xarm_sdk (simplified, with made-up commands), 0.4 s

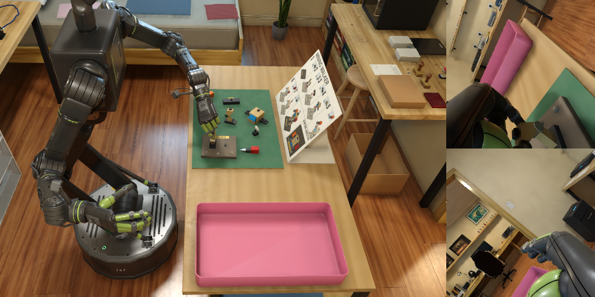R 216 -539 1098, 87 49 4, 49 -87 10, 96, tips 15 -12 123, 21 106 124, 4 106 125, -13 107 122, -28 104 102. L 428 -59 889, 41 -17 -90, 5 99 -16, 8, tips 12 -33 123, 15 -67 126, 7 -45 63, -10 -43 56, -22 -42 51. Base. Camera 383 -1183 1963, 6 69 -72, 100 -4 4
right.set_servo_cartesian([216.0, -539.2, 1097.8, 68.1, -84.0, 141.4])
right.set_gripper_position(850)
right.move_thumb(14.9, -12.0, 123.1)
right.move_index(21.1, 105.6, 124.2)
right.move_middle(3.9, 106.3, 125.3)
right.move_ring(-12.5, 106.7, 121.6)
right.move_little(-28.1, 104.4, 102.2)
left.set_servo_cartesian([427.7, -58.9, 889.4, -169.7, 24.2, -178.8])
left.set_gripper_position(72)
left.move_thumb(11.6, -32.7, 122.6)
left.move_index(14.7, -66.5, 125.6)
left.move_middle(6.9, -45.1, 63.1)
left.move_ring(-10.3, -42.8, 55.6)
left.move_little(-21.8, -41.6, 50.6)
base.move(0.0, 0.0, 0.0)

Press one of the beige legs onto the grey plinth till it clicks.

right.set_servo_cartesian([216.7, -538.7, 1097.9, 69.2, -84.0, 140.4])
left.set_servo_cartesian([426.4, -53.2, 868.1, -171.5, 23.2, -179.3])
left.set_gripper_position(0)
left.move_thumb(19.7, -66.0, 106.9)
left.move_index(23.1, -25.1, 105.3)
left.move_ring(-10.7, -42.3, 56.1)
left.move_little(-21.3, -41.6, 50.6)
base.move(0.0, 0.1, 0.0)
